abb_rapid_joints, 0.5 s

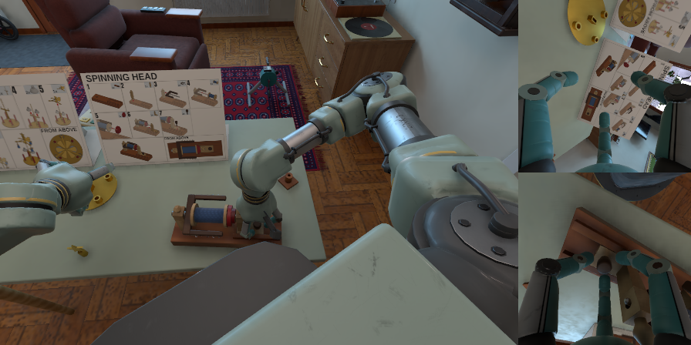R joints 72 46 -104 130 91 -94 61, 340 -195 824, 0 -2 -100, 57 82 -1, 36, tips 0 -25 146, 23 13 146, -22 13 146. L joints 69 38 -81 122 54 -94 -38, 578 112 980, 75 -15 -64, 61 53 59, 80, tips 0 48 147, 42 -24 146, -42 -24 147. Torso joints 400. Base. Head -32 52. Camera 89 -41 1428, 52 -33 -79, -54 -84 0
T_ROB_R: MoveAbsJ [72.3,45.9,-104.4,129.5,90.5,-94.1,61.3], vmax, fine, tool0;
T_ROB_R: g_MoveTo 35.6;
T_ROB_R: Set_thumb [0.0,-25.5,146.1];
T_ROB_R: Set_index [22.7,12.9,146.2];
T_ROB_R: Set_middle [-22.4,13.0,146.4];
T_ROB_L: MoveAbsJ [68.7,38.0,-81.0,121.7,53.8,-93.8,-38.5], vmax, fine, tool0;
T_ROB_L: g_MoveTo 80.5;
T_ROB_L: Set_thumb [0.0,48.4,146.8];
T_ROB_L: Set_index [41.5,-24.3,146.5];
T_ROB_L: Set_middle [-41.6,-24.2,146.8];
Set_torso [400.5];
Set_base [0.0,0.0,0.0];
Set_head [-32.4,52.0];

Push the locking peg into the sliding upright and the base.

T_ROB_R: MoveAbsJ [80.2,51.2,-104.8,132.9,96.1,-99.3,55.5], vmax, fine, tool0;
T_ROB_R: g_MoveTo 65.5;
T_ROB_R: Set_thumb [0.0,-44.0,146.1];
T_ROB_R: Set_index [38.5,22.6,146.2];
T_ROB_R: Set_middle [-38.7,22.2,146.4];
T_ROB_L: Set_index [41.7,-24.2,146.9];
T_ROB_L: Set_middle [-41.6,-24.3,147.1];
